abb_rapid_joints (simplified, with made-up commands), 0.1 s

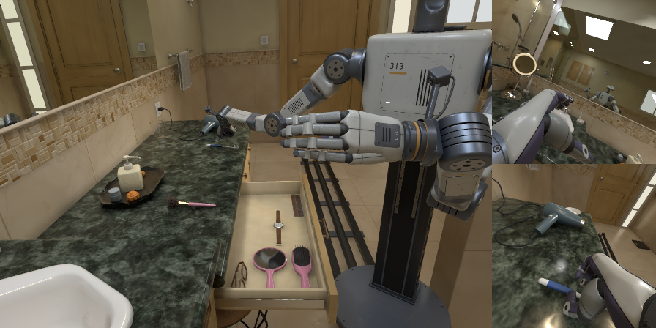R joints -4 45 98 47 -31 -59 83, -51 -919 182, 13 -40 -91, -95 -30 0, 14, tips 17 26 107, 17 68 108, 6 44 74, -10 40 66, -21 39 59. L joints 38 -12 0 94 58 -67 16, 621 -49 550, -3 -96 -26, -89 15 -42, 96, tips 15 12 123, 21 -106 124, 4 -106 125, -13 -107 122, -28 -104 102. Torso joints 697. Base. Camera 1070 184 713, -71 -59 -39, -62 78 -5
T_ROB_R: MoveAbsJ [-3.8,44.7,98.1,47.1,-31.4,-58.7,83.4], v10, fine, tool0;
T_ROB_R: g_MoveTo 14.2;
T_ROB_R: Set_thumb [17.2,26.4,106.5];
T_ROB_R: Set_index [17.1,67.7,107.7];
T_ROB_R: Set_middle [6.3,43.7,74.1];
T_ROB_R: Set_ring [-9.7,40.0,66.3];
T_ROB_R: Set_little [-20.9,39.3,59.5];
T_ROB_L: MoveAbsJ [38.4,-12.0,0.3,94.4,58.2,-67.2,16.1], v10, fine, tool0;
T_ROB_L: g_MoveTo 96.0;
T_ROB_L: Set_thumb [15.0,12.0,123.1];
T_ROB_L: Set_index [21.1,-105.6,124.2];
T_ROB_L: Set_middle [4.0,-106.2,125.3];
T_ROB_L: Set_ring [-12.6,-106.9,121.5];
T_ROB_L: Set_little [-28.1,-104.4,102.2];
Set_torso [697.3];
Set_base [0.0,0.0,0.0];

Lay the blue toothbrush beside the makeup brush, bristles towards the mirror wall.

T_ROB_R: MoveAbsJ [-4.5,44.9,98.5,45.2,-30.8,-56.7,83.1], v80, fine, tool0;
T_ROB_R: Set_thumb [17.3,26.4,106.5];
T_ROB_R: Set_index [17.0,67.7,107.7];
T_ROB_R: Set_middle [5.5,43.7,74.0];
T_ROB_R: Set_ring [-9.8,40.6,66.2];
T_ROB_R: Set_little [-20.7,39.3,59.5];
T_ROB_L: MoveAbsJ [38.4,-12.0,0.3,94.5,58.1,-67.3,16.1], v10, fine, tool0;
Set_base [-0.1,-0.1,0.0];
